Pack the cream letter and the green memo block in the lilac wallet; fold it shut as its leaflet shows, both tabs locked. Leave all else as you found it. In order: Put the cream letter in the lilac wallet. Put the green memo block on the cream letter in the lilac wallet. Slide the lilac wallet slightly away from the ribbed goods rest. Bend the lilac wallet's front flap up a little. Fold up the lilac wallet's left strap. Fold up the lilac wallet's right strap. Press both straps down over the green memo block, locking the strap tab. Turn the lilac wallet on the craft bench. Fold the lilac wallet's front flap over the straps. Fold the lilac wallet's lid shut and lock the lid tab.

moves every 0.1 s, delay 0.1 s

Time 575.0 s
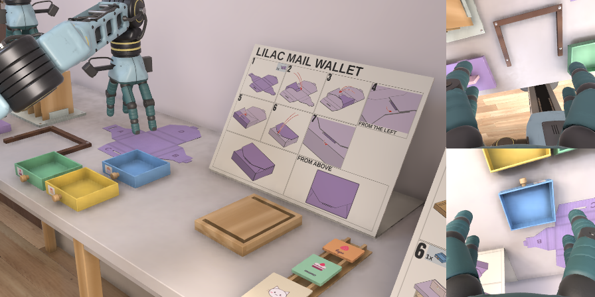C522 R454594523500600500446500584112t519434631i519566631m481566631r481434631e426552452 L385576576500600500554500416112t519566631i519434631m481434631r481566631e311539586

R499499499 L499500499
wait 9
R499498499 L499497499
R499494499e500494501 L499493499e502494500
R499486499e500487501 L499486499e501486500
R500478499e500479502 L499478499e501478500
R500471499e500475502 L499471499e502474499
R499467499e499473503 L500467499e503472499
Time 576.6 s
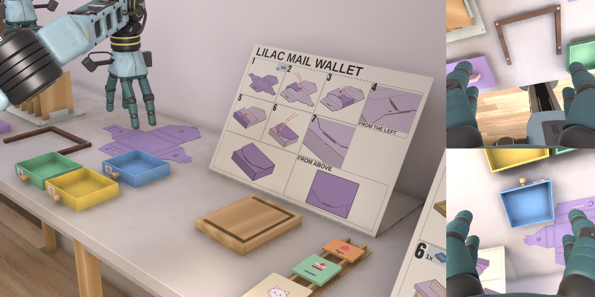C522 R454589523500600500446500584112t519434631i519566631m481566631r481434631e426546453 L385571576500600500554500416112t519566631i519434631m481434631r481566631e311533586

R499469500e500473503 L500468500e503472499
R499469499e500473502 L499469500e502472500
R499471499e500473502 L499471499e501472500
R499471499e500473501 L499472499e501473500
R499472499e500473502 L499472499e502473500
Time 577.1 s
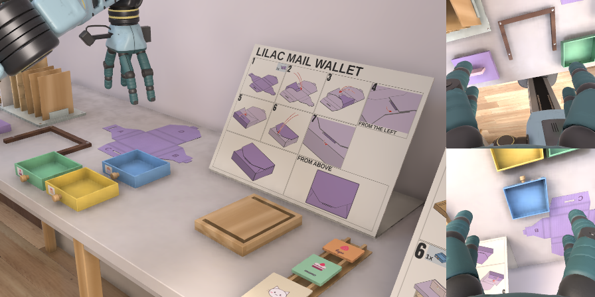C522 R454576523500600500446500584112t519434631i519566631m481566631r481434631e426535453 L385558576500600500554500416112t519566631i519434631m481434631r481566631e311521586

R499473499e500474502 L499473499e502473500
R499474499e500474501 L499473499e501474500
R499475499e500475501 L499474499e501474500
R499474499e500475501 L499474499e502474500
R499474499e501475502 L499475499e501474500
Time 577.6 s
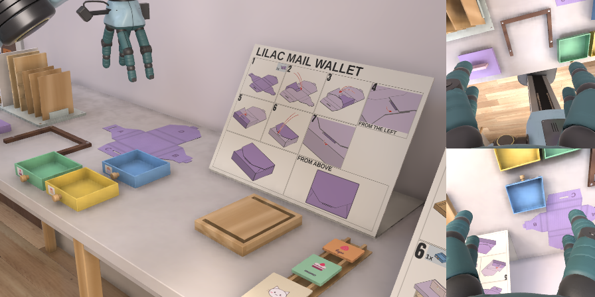C522 R454565523500600500446500584112t519434631i519566631m481566631r481434631e426523453 L385547576500600500554500416112t519566631i519434631m481434631r481566631e311510586

R500473499e500475502 L500474499e502474500
R500475499e501475501 L500475499e502475501
R499479499e502476500 L499479499e501475502
R499487499e502483500 L499486499e500482502
hold
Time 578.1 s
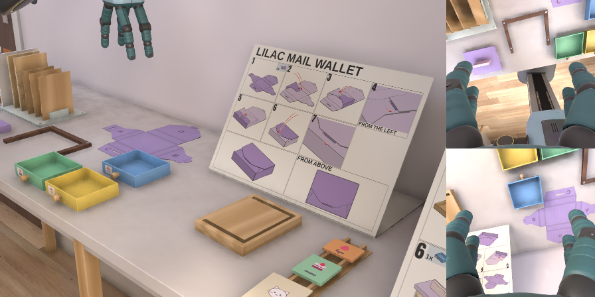C522 R454555523500600500446500584112t519434631i519566631m481566631r481434631e426513452 L385537576500600500554500416112t519566631i519434631m481434631r481566631e311500586

hold
hold
R499502489t500506500i500494500m500494500r500506500 L500505497500492500500t500494500i500506500m500506500r500494500
R499505475t500512500i500488500m500488500r500512500 L502512493500485500500t500488500i500512500m500512500r500488500e503502502
R499510456t500511500i500489500m500489500r500511500 L504521487500479500500t500488500i500512500m500512500r500488500e505505504
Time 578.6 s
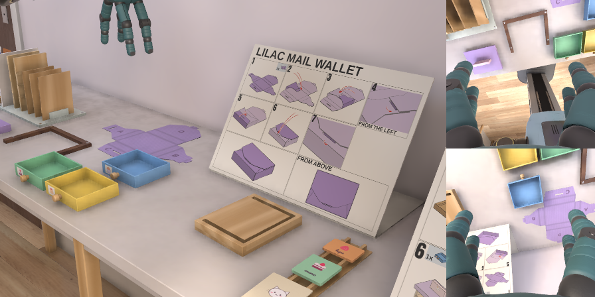C522 R454555521500600500446500584108t519438631i519563631m481563631r481437632e427512449 L385537576500600500558500418109t519562631i519437631m481437631r481563631e311499586

R499513442t500509499i500490499m500490499r500510499 L506528483500477500500t500489500i500511500m500511500r500489500e507506505
R499516434500499500500t500507501i500488502m500488502r500512502 L507533480500476500500t500489500i500511500m500511500r500489500e510508507
R498517432t500503500i500497500m500497500r500503500 L507534480500476500500t500489494i500511496m500511496r500489496e511507506
R498517431t500510501i500486501m500486501r500514501 L507535480500476500500t500489488i500511491m500511491r500489491
R498517431t500520499i500472497m500472497r500528497 L507535481500477500500t500484482i500515484m500515484r500485484
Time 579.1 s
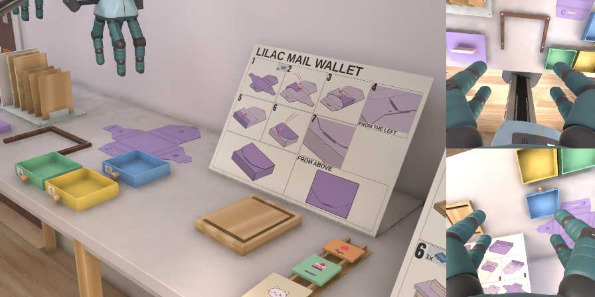C522 R454561497501600501445500584081t519451632i519548632m481548632r481452632e428517422 L388550569500600500582500442071t519543628i519455630m481455630r481545630e315502589

R499517431t500497499i500503499m500503499r500497499 L506535481500477499500t500486486i500515484m500515484r500485484
R499518431t500490499 L506535481500477499500t500490490i500512487m500512487r500488487
R499517431i500517499m500517499r500483499e480534447 L506535481500476499500t500491495i500509491m500509491r500491491
R498517431499499501500 L507535482500476500500t500491497i500508495m500508495r500492495
R498517431 L507534482500476500500t500497499i500509498m500509498r500491498
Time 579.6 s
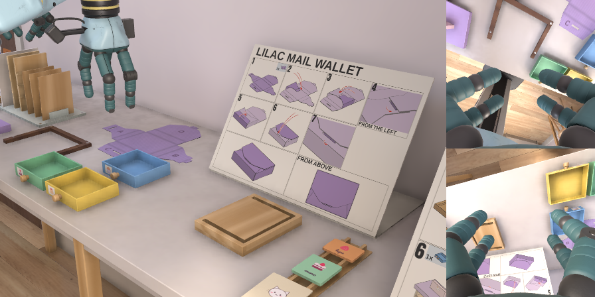C522 R454569468501600501445500583081t519450631i519548631m481548631r481452631e421531398 L391565561500600500596500473033t519523610i519474611m481474611r481526611e320502587

R498518431 L507534482500477500500t500496499i500503499m500503499r500497499e520496488
R498518431 L507534481500477499500i500503498m500502498r500498498
R498518432 L506535481500477499500t500493496i500508495m500508495r500492495
R498517432 L506535482500477499500t500498499i500504498m500504498r500496498
R499517432498499500500e463534478 L506535483500476499500t500496497i500508496m500508496r500492496
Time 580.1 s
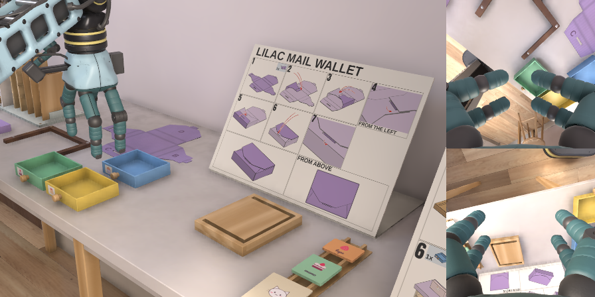C522 R454576440500600502444499583084t519450631i519550631m481550631r481450631e408553383 L394580553499600501600500507016t519516607i519483607m481483607r481517607e329500581

R498517431e459523479 L506535482500476499500t500503502i500498502m500498502r500502502
R498517432e459513481 L506534482500476500500i500497503m500497503r500503503
R498514440e465506485 L505529484499477500500
R498511453e472503489 L504522488499478499500t500501501
R498506472e484500494 L502513494500484499500
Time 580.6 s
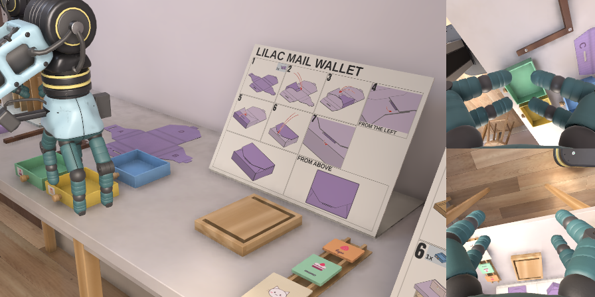C522 R453584413500600501443499582084t519450631i519550631m481550631r481450631e393560376 L397594545499600500592501540019t519518609i519483609m481482609r481518609e339501575

Re493497497 L500506498
R499499496
R499499499
hold
hold
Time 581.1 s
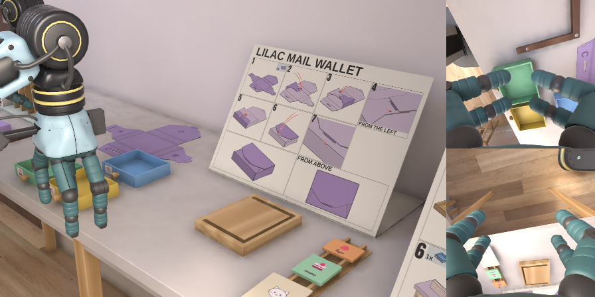C522 R453585408500600500443500582084t519450631i519550631m481550631r481450631e391559375 L398596544500600501587500550020t519518609i519482609m481482609r481518609e340501573

hold
hold
R498498501 L498499500
L497499500
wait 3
B501500501
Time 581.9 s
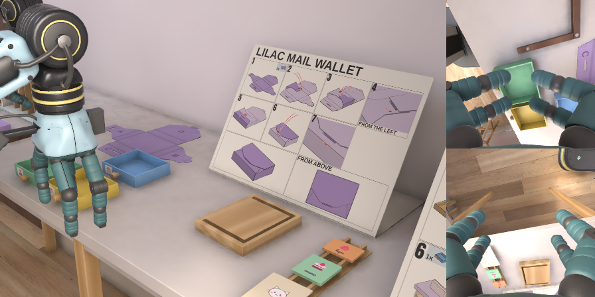C522 R453584408500600500443500582084t519450631i519550631m481550631r481450631e391559375 L398596544500600501587500550020t519518609i519482609m481482609r481518609e340500574

B508502510
B521505526
B535509543
B544512554
B548513559
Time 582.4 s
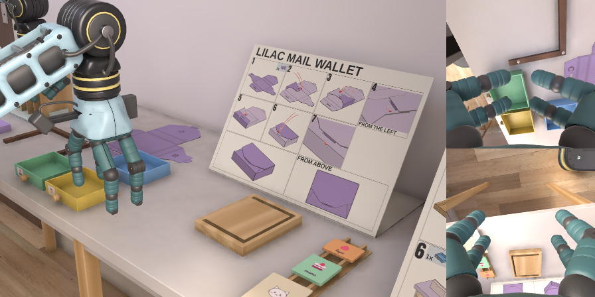C522 R468584432500600500435500576084t519450631i519550631m481550631r481450631e410559393 L399596561500600501581500559020t519518609i519482609m481482609r481518609e338501585

B545512556
B537510545
B523507529
B511503512
B511499502
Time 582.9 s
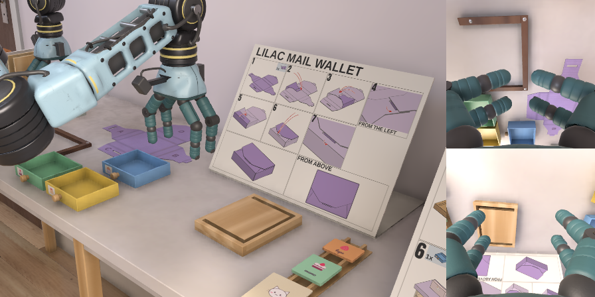C522 R485584466500600499425500566084t519450631i519550631m481550631r481450631e432559419 L398596585500600500572500570020t519518609i519482609m481482609r481518609e334500598

B522497498
B536496499
B546496500
B548496501
B542496500
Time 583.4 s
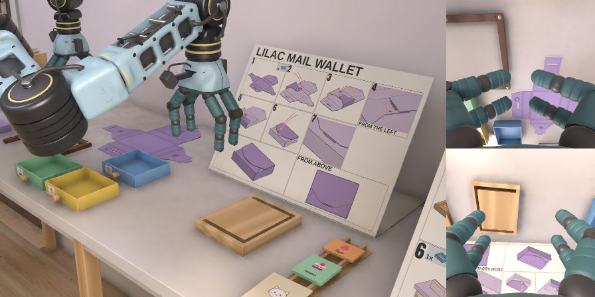C522 R499585478499600499425500566084t519450631i519550631m481550631r481450631e446559431 L412596597499600500572500569020t519518609i519482609m481482609r481518609e348501611

B529497500
B514499500
hold
hold
hold
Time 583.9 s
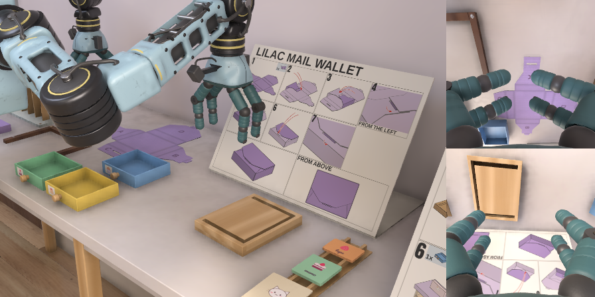C522 R504584482500600500425500566084t519450631i519550631m481550631r481450631e451559436 L417596601500600501572500569020t519518609i519482609m481482609r481518609e354500616

hold
hold
hold
hold
R500501490
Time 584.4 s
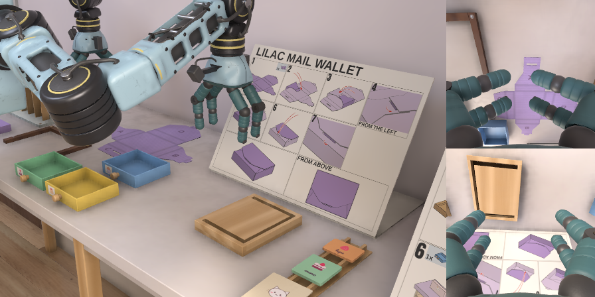C522 R504584483500600500425500566084t519450631i519550631m481550631r481450631e451559436 L417596601499600500572500569020t519518609i519482609m481482609r481518609e354500616

R503505480e488496492
R507509465e480491487
R509512453e476484485
R510513445e476480486
R511514442e478477488
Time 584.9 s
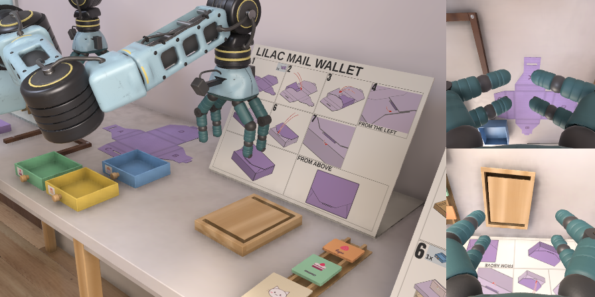C522 R507588468499600500425499566084t519450631i519550631m481550631r481450631e444555431 L417596601499600500572500569020t519518609i519482609m481482609r481518609e354500616

R511514442499499499500e481483491
R512514442
R512514442
R512515442
R511515442
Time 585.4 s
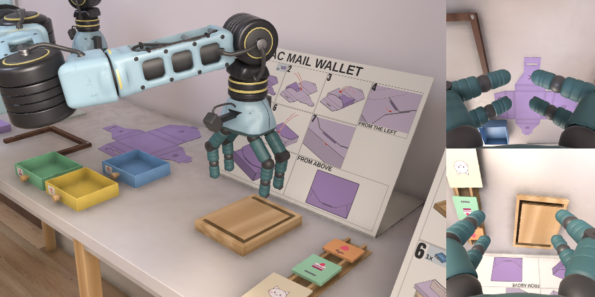C522 R513595444499600500424499565084t519450631i519550631m481550631r481450631e439550429 L417596601500600500572500569020t519518609i519482609m481482609r481518609e354500616

R511515442
R511515442
R511516443
R510523448500499499500
R508530455
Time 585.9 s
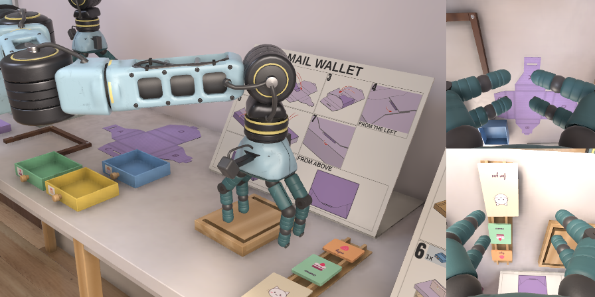C522 R518602420499600501424499565084t519450631i519550631m481550631r481450631e442550430 L417596601500600500572500569020t519518609i519482609m481482609r481518609e354500616

R505533471
R502531485
R500520496
R499510500
hold
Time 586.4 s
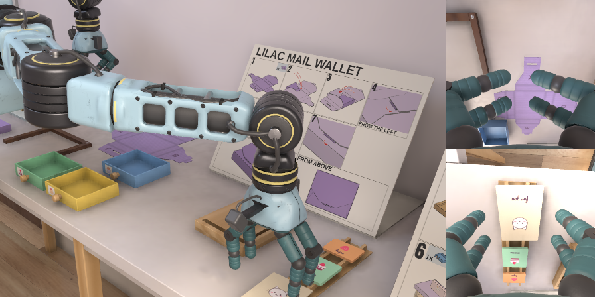C522 R519613413500600501424500565084t519450631i519550631m481550631r481450631e445552432 L417596601500600500572500569020t519518609i519482609m481482609r481518609e354500616

R499500500
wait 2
R500509502
R501519503500501500500
R502525503
R501523501499502500500
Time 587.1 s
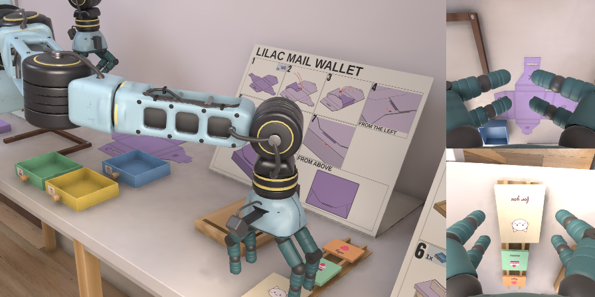C522 R520617413500600500424500565084t519450631i519550631m481550631r481450631e446553432 L417596601500600500572500569020t519518609i519482609m481482609r481518609e354500616

R500518501
R499513500e501507502
R498508500
R499504500t500506500i500493500m500493500r500507500
R499502500t500502500i500497500m500497500r500503500
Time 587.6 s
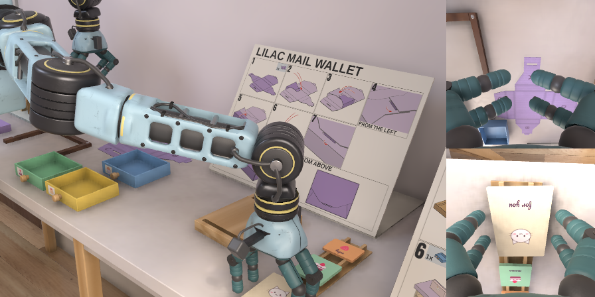C522 R520624413500600500425500566083t519450631i519550631m481550631r481450631e447555433 L417596601500600500572500569020t519518609i519482609m481482609r481518609e354500616

Rt500505501i500491501m500491501r500509501
Rt500505500i500494500m500494500r500506500
hold
Rt500504500i500501500m500501500r500499500
Rt500501500i500496500m500496500r500504500
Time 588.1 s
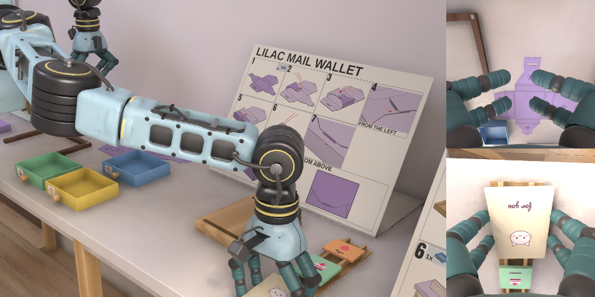C522 R520625413500600500425500566070t519457631i519543631m481543631r481457631e447555433 L417596601499600500572500569020t519518609i519482609m481482609r481518609e354500616

Rt500505500i500489500m500489500r500510500
Rt500508500i500483499m500483499r500515499
R498495500i500485499m500485499
R498488500r500515499
R498478501
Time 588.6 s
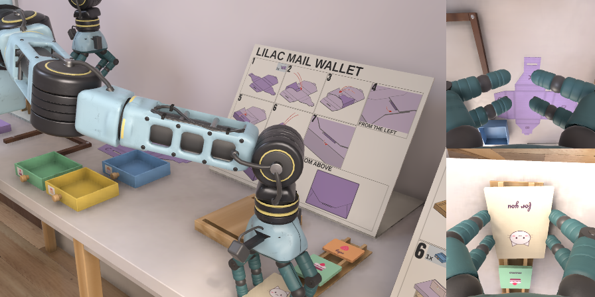C522 R520624414500600500425500566067t519457631i519541631m481541631r481458631e447555433 L417596601499600500572500569020t519518609i519482609m481482609r481518609e354500616

R497467503
R493464514500499500500
R486468531501497500500
R479478547500494500500
R474487558501489500500
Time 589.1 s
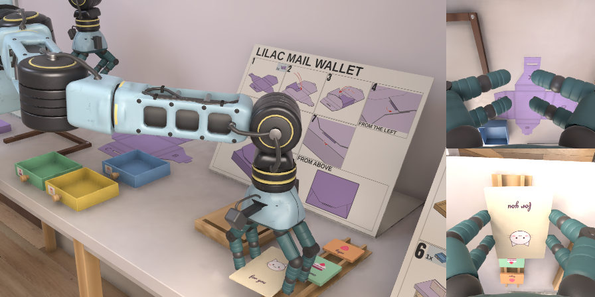C522 R518612419500600500424500565067t519457631i519541631m481541631r481458631e441552430 L417596601499600500572500569020t519518609i519482609m481482609r481518609e354500616

R472494562501485500500
R472498564501483501500e480503494
R472500564501482501500
R472500564501482501500
R471500564501482501500
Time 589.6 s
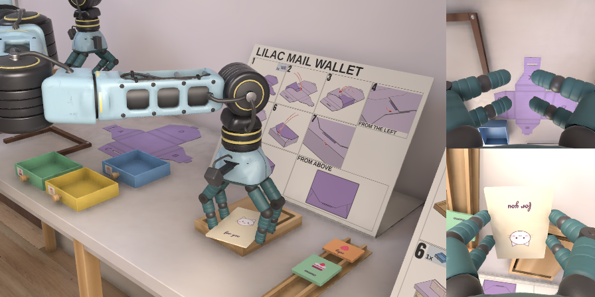C522 R508610445501600499412501547067t519457631i519541631m481541631r481458631e432552427 L417596601499600500572500569020t519518609i519482609m481482609r481518609e354501616

R471500564501482501500e500502500
R471500565501482501500
R472499565501482501500
R472500564501482501500
R471500564501482501500e522499507
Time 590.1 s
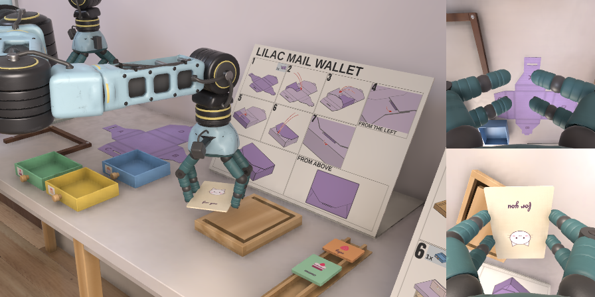C522 R497610472501600499403501523067t519457631i519541631m481541631r481458631e435552428 L417596601499600501572500569020t519518609i519482609m481482609r481518609e354500616

R471500564502482501500e526500509
R471499564502482501500e532503514
R472499564501482500500
R472499565501482500500
R472500564501482500500
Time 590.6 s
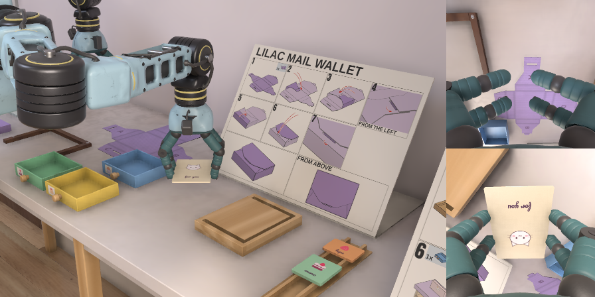C522 R486610498501600499400501498067t519457631i519541631m481541631r481458631e449551434 L417596601500600501572500569020t519518609i519482609m481482609r481518609e354500616

R471500565501482501500
R471500564501482501500
R471499564501482501500
R471499564501482500500
R471499564501482500500
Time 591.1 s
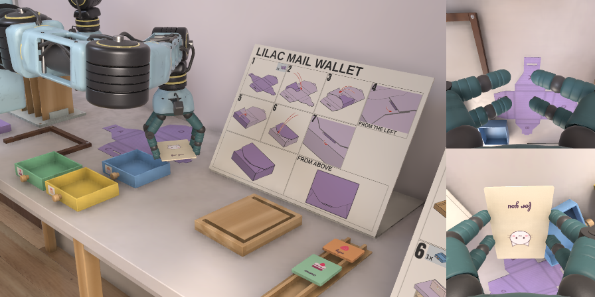C522 R475610525500600499404500472067t519457631i519541631m481541631r481458631e470549452 L417596601499600501572500569020t519518609i519482609m481482609r481518609e354500616

R471500564501482500500
R471500564501482501500e531496571 Le501502500
R471499565501482501500e524494575
R471499564501482500500
R471501564501482500500
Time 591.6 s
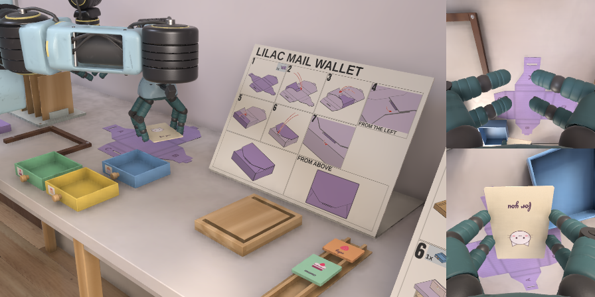C522 R464610551500600499414500448067t519457631i519541631m481541631r481458631e483548481 L417596601499600501572500569020t519518609i519482609m481482609r481518609e354501615

R471504563501482500500
R476511553501485500500
R483520535501490500500
R491522517
R496516505501498500500
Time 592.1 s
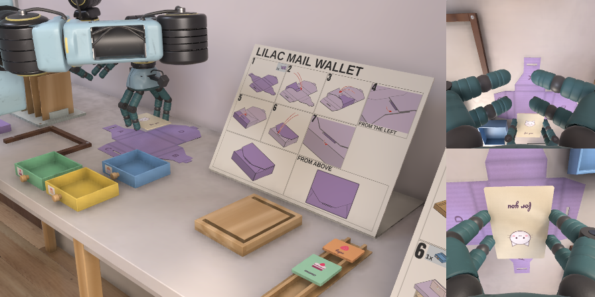C522 R455614573500600499427499432067t519457631i519541631m481541631r481458631e483550504 L417596601500600500572500569020t519518609i519482609m481482609r481518609e354501615

hold
hold
L499500500
hold
R499501500
R498507499
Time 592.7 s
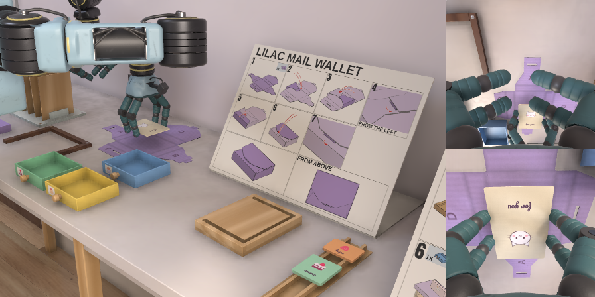C522 R454617574500600500428500431067t519457631i519541631m481541631r481458631e483551504 L417596601500600500572500569020t519518609i519482609m481482609r481518609e354501615

R498514499
R498517499
R498516499
R498513499
R499509500
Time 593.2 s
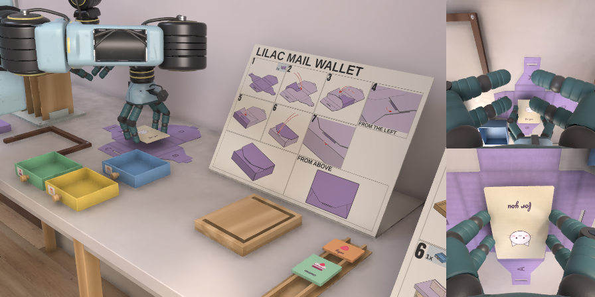C522 R454623573500600500428500431067t519457631i519541631m481541631r481458631e483553505 L417596601500600500572500569020t519518609i519482609m481482609r481518609e354501615

R499505500
Rt500506500i500490500m500490500r500511500
Rt500502500i500497500m500497500r500504500
R499499500t500499500i500501500m500501500r500499500
Rt500497500i500503500m500503500r500497500
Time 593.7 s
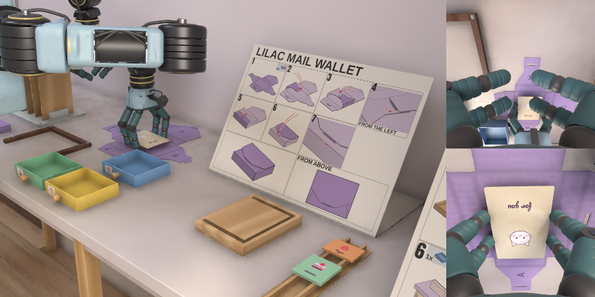C522 R454625574500600500428500431069t519457631i519542631m481542631r481457631e483554505 L417596601500600500572500569020t519518609i519482609m481482609r481518609e354501615

Rt500495500i500505500m500505500r500495500
Ri500504500m500504500
R499499499t500498500i500504500m500504500
hold
hold
R499489500
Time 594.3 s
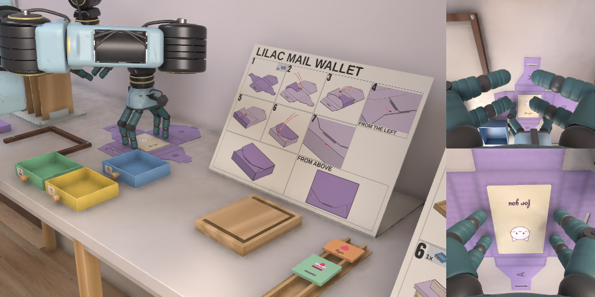C522 R454625573500600500428500431079t519452631i519547631m481548631r481452631e483554505 L417596601500600500572500569020t519518609i519482609m481482609r481518609e354501615

R500477498e501488497
R505464491500501500500
R511459480500503500500
R519467466500508500500
R526479454500513500500t500505500i500496500m500496500r500505500
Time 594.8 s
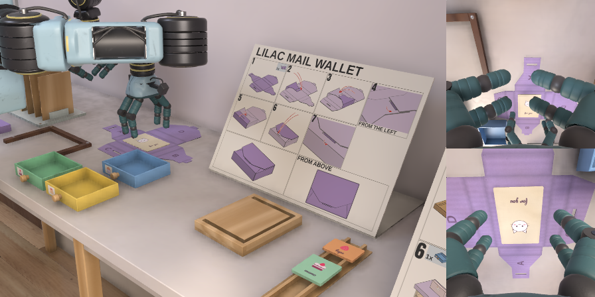C522 R456614570500600500426500432079t519452631i519548631m481548631r481452631e484548497 L417596601500600500572500569020t519518609i519482609m481482609r481518609e354500616

R531490447500516500500
R532495444499518500500t500505500m500496500
R532496444499518500500i500496500m500496500r500503500
R532497444499518500500t500503500i500495500m500495500r500505500
R533497444499518500500t500501500i500498500m500498500r500502500
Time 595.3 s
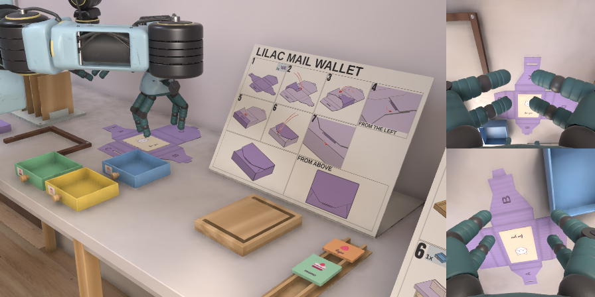C522 R469609548500600501413501451069t519458631i519543631m481543631r481457631e480549470 L417596601500600500572500569020t519518609i519482609m481482609r481518609e354500616

R533497444499518500500t500504500i500496500m500495500r500505500
R532496443499518500500t500499500i500501500m500500499r500499500
R532496443499519500500t500499500i500501500m500501500
R532496444499519500500m500502500
R532497444499519500500e466505465
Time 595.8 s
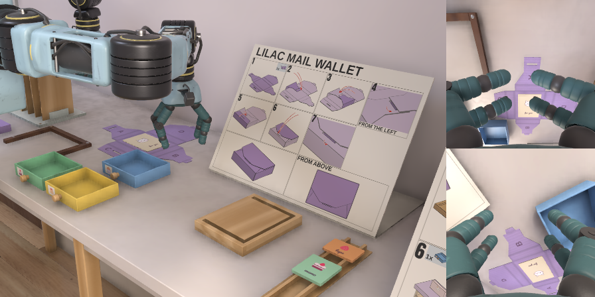C522 R483608525500600501403500476066t519459631i519541631m481541631r481459631e467549448 L417596601500600500572500569020t519518609i519482609m481482609r481518609e354500616

R532497444499518499500e467506470
R533497443499518499500e470507475
R533496444499518499500
R532496443499519500500
R532496444499519500500
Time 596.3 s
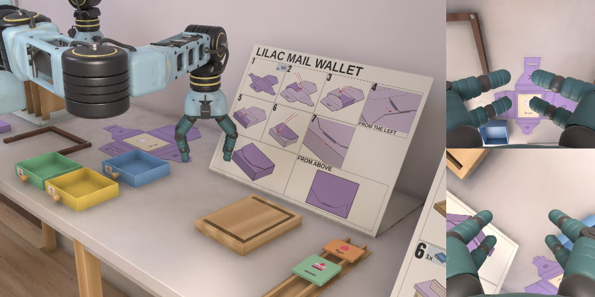C522 R497607502500600501400500502067t519459631i519542631m481541631r481459631e454552437 L417596601500600500572500569020t519518609i519482609m481482609r481518609e354500616

R532496444499518500500
R532497443499518499500e486504492
R532496443499518499500
R532496443499519499500
R532496444499519500500
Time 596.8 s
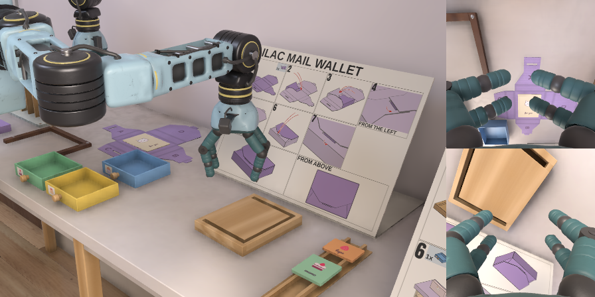C522 R511605479500600501404499528067t519459631i519542631m481541631r481459631e448552433 L417596601500600500572500569020t519518609i519482609m481482609r481518609e354500616

R533496444499519499500
R533496444499518499500
R533496443499518499500
R532496443499518499500e517500510
R532496443499518499500
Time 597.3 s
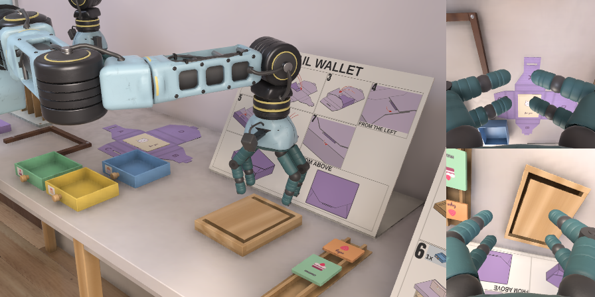C522 R525604455499600501415499552067t519459631i519542631m481541631r481459631e452551435 L417596601500600500572500569020t519518609i519482609m481482609r481518609e354500616

R532498445499518499500
R530505447498514499500
R527514453498509499500
R518523467
R509526482498502499500
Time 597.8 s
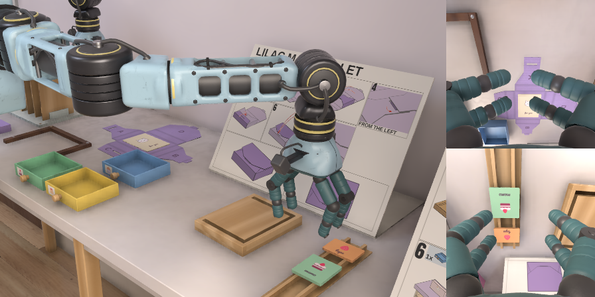C522 R537606434499600501427498568067t519459631i519542631m481541631r481459631e462550443 L417596601500600500572500569020t519518609i519482609m481482609r481518609e354500616

R502519493
hold
R499502499
hold
hold
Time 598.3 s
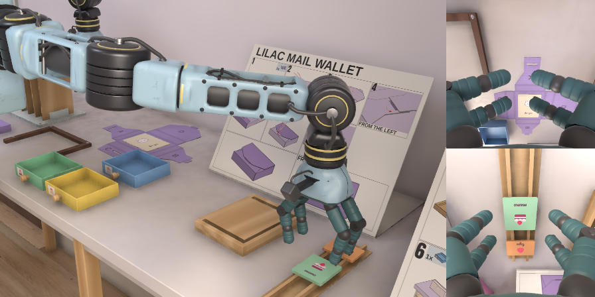C522 R539612431500600500427500569067t519459631i519542631m481541631r481459631e464551445 L417596601500600500572500569020t519518609i519482609m481482609r481518609e354500616

hold
R498509500
R498519500
R498524500500501500500
R499522500
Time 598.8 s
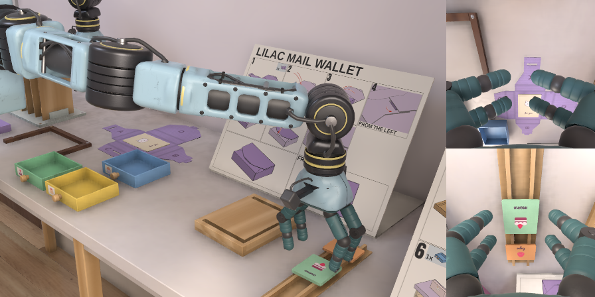C522 R539618431500600500428500569067t519459631i519542631m481541631r481459631e464551445 L417596601500600500572500569020t519518609i519482609m481482609r481518609e354500616

R499517501
R499513500
R498507500
R498504500t500506500i500495500m500494500r500506500
Rt500511500i500489500m500489500r500511500
